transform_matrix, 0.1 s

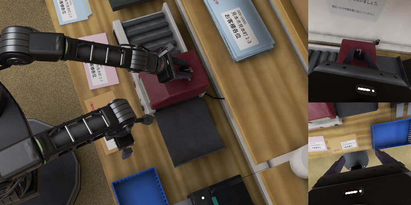R 433 -199 1067, 0 0 -100, 0 -100 0, 110. L 753 -52 1021, 73 -12 -67, -17 -99 -1, 37. Camera 297 -461 2302, 22 25 -94, 90 -41 10
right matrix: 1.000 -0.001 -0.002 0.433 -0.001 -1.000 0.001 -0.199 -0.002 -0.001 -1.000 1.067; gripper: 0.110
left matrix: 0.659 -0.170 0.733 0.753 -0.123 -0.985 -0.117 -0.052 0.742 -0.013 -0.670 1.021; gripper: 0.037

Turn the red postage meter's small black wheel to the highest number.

right matrix: 1.000 -0.001 -0.001 0.434 -0.001 -1.000 0.000 -0.199 -0.001 0.000 -1.000 1.067
left matrix: 0.640 -0.313 0.702 0.753 -0.210 -0.950 -0.231 -0.053 0.739 0.000 -0.674 1.020; gripper: 0.028
